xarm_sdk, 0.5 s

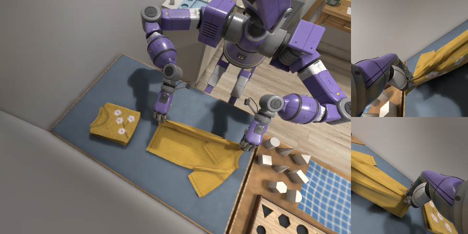R 609 -190 88, 33 5 -94, 93 14 33, 0, tips 16 36 124, 22 50 126, 4 48 126, -12 47 122. L 541 181 87, 32 2 -95, -94 -7 -32, 0, tips 15 -36 125, 21 -51 126, 4 -50 127, -12 -47 122. Base. Camera 844 -18 785, -37 -17 -92, -49 87 3
right.set_servo_cartesian([609.0, -190.5, 87.7, 160.7, -0.2, 98.6])
right.set_gripper_position(0)
right.move_thumb(15.7, 36.2, 124.4)
right.move_index(21.9, 49.8, 125.5)
right.move_middle(4.4, 47.7, 125.8)
right.move_ring(-12.4, 47.2, 122.0)
left.set_servo_cartesian([540.5, 181.1, 87.0, -161.1, 0.1, -85.9])
left.set_gripper_position(0)
left.move_thumb(15.5, -35.8, 124.6)
left.move_index(21.2, -51.1, 125.8)
left.move_middle(4.4, -50.0, 126.7)
left.move_ring(-12.3, -46.7, 121.9)
base.move(0.0, 0.0, 0.0)

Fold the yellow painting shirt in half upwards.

right.set_servo_cartesian([567.8, -191.3, 49.6, 165.9, 0.1, 98.6])
right.move_thumb(22.2, 81.0, 97.3)
right.move_index(17.0, 21.0, 109.2)
right.move_middle(5.3, 33.6, 116.9)
right.move_ring(-12.4, 47.9, 122.0)
left.set_servo_cartesian([505.1, 181.9, 48.8, -166.3, 0.1, -85.9])
left.set_gripper_position(3)
left.move_thumb(22.0, -80.9, 97.8)
left.move_index(18.1, -23.5, 110.6)
left.move_middle(5.2, -33.8, 116.8)
left.move_ring(-12.3, -46.6, 121.9)
